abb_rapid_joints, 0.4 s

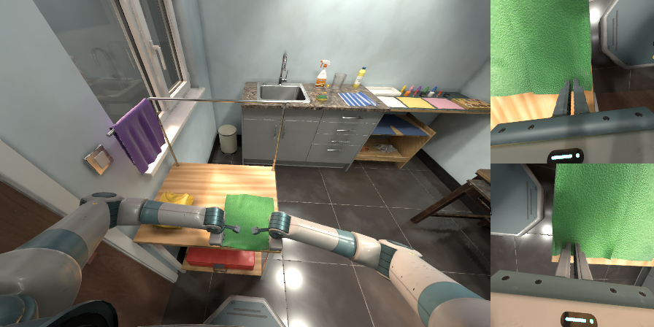R joints 34 29 -77 111 31 -89 -14, 435 -97 820, 15 0 -99, 99 0 15, 8. L joints 50 35 -98 113 38 -76 -2, 436 138 820, 14 0 -99, -99 0 -14, 7. Torso joints 902. Base. Head 4 45. Camera 135 6 1629, 70 5 -71, 7 -100 0
T_ROB_R: MoveAbsJ [34.0,28.9,-77.4,111.3,30.9,-88.8,-13.8], vmax, fine, tool0;
T_ROB_R: g_MoveTo 7.7;
T_ROB_L: MoveAbsJ [49.9,35.0,-98.2,113.2,37.7,-76.2,-2.1], vmax, fine, tool0;
T_ROB_L: g_MoveTo 6.7;
Set_torso [901.8];
Set_base [0.0,0.0,0.0];
Set_head [4.1,45.0];

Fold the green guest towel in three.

T_ROB_R: MoveAbsJ [32.1,29.5,-78.4,113.9,29.2,-89.9,-11.9], vmax, fine, tool0;
T_ROB_R: g_MoveTo 9.2;
T_ROB_L: MoveAbsJ [48.1,35.6,-99.0,115.8,35.5,-77.5,0.0], vmax, fine, tool0;
T_ROB_L: g_MoveTo 8.7;
Set_head [4.1,45.1];
